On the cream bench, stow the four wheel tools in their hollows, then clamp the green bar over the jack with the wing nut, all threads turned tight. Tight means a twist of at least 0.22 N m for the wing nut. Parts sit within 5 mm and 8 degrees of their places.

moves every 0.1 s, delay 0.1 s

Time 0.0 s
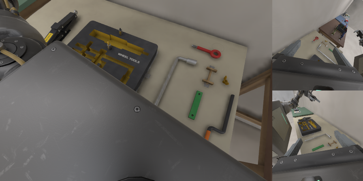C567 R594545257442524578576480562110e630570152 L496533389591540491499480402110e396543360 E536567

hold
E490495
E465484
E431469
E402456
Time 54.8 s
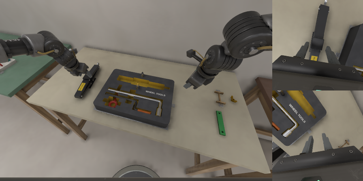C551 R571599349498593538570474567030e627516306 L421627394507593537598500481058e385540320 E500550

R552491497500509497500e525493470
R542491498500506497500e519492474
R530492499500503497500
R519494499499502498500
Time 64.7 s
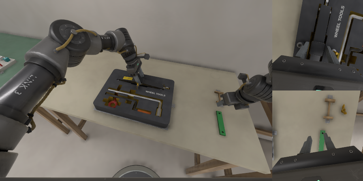C551 R613626330510595531599493490040e654539275 L509623382536593490473500404058e449536334 E500550

R496522466500514505500e507517486 L470457491501484499500
R498521477499511503500e505519487 L457465486503481499500
R501518488499506502500e504515492 L447473484506480498500
R503514495 L444480482507480498500
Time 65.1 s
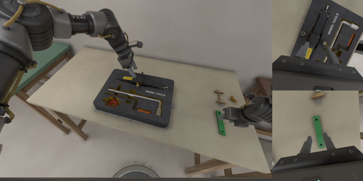C551 R613636317509595529596500471040e656547270 L496607378538592502497503400058e421523331 E500550

R502509499 L444486480507480499500
R501505500 L443490480506480500500
R500502501 L442493479504480502500e446490472
L441495479502481503500e456489472
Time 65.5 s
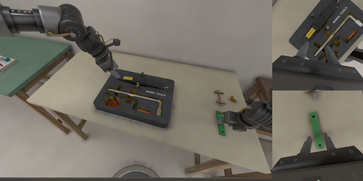C551 R614639317509595528596500471040e656547270 L471601370536590523527513405058e394519321 E500550

L440496478500481505500e462489472
L440496478499481506500e468491473
L440496478498480507500e473491474
L440496478498480508500e476491475
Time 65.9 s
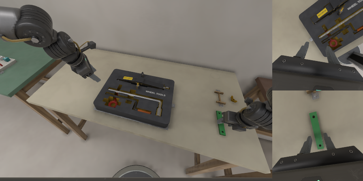C551 R614639317509595529596500471040e657548270 L446599361522592533552517416058e379516309 E500550

L442495479499481509500e479491476
L446493480500483509500e483491477
L455493484501486508500e487493481
L464493487502489506500e490494484
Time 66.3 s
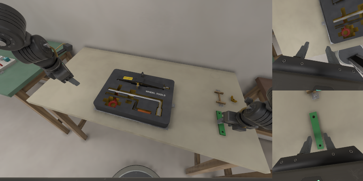C551 R614639317509595529596500471040e657547270 L423596353503593536570524433058e370512299 E500550

L474495491501493505500
L483497494
L491498497
L495498498499500501500
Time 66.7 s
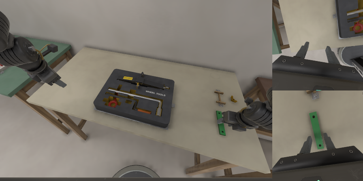C551 R614639317509595529596500471040e656547270 L413594349495593537574529439058e367512294 E500550

L497499499
hold
hold
R501507502
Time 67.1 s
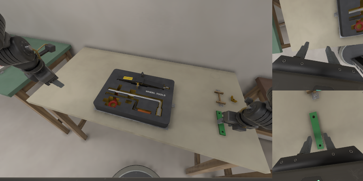C551 R614639317509595529596500471040e656547270 L412594349494593537574529439058e366512294 E500550

R501513504
R501513504
R501510503
R501506502
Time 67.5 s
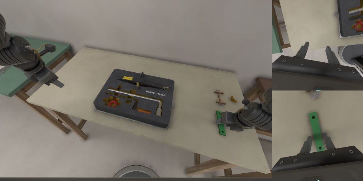C551 R614644318509596528596500471040e656549271 L412594349494593537574529439058e367512294 E500550

R500503501
hold
R500501500
hold
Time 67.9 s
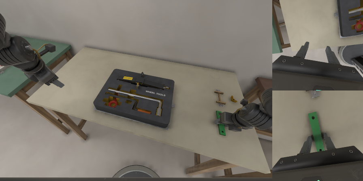C551 R614645319509595529596500471040e656550272 L412594349494593537574529439058e367512294 E500550

hold
R500499499500501500460
hold
hold
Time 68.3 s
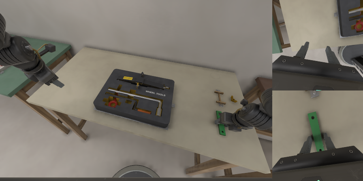C551 R614645319509595528595500470035e656550272 L412594349494593537574529439058e367512294 E500550

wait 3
R500500500
hold
hold
R500488500
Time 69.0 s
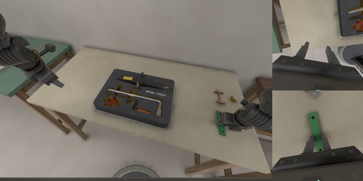C551 R614645319509595528595500470025e656550272 L412594349494593537574529439058e367512294 E500550

R499474502
R495461510
R489455520
R480456532500500499500e483470536
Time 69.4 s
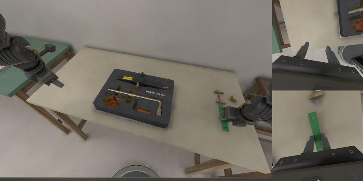C551 R612631323508595529595501470025e655544274 L412594349494593537574529439058e366512294 E500550

R470463538
R459469536
R451475529e460465552
R445478523e452463551
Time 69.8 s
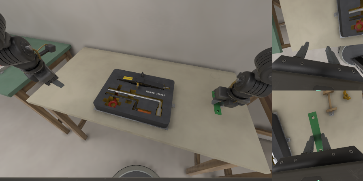C551 R596617337509595528595500470025e642530294 L412594349494593537574529439058e367512294 E500550

R443480519e448469547
R440484517e443470542
R441487518e442470535
R443489522e442480531
